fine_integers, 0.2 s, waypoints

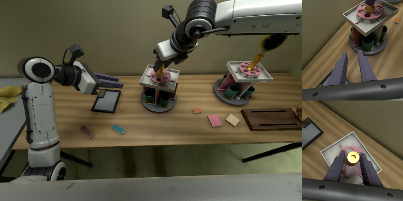R 560 -55 224, 45 25 -86, 48 -88 0, 38. L 511 127 181, 46 -57 -68, -78 -62 -1, 26. Base. Camera 143 -2 563, 58 -2 -81, -3 -100 0
55979,-5484,22394,-28162,-7184,-7825,3784,51148,12746,18104,23443,-11389,10254,2648,0,0,0

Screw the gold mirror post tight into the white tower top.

55906,-5454,22358,-28346,-8430,-6164,3784,51159,12763,18077,23440,-11389,10253,2648,-1,-2,-2
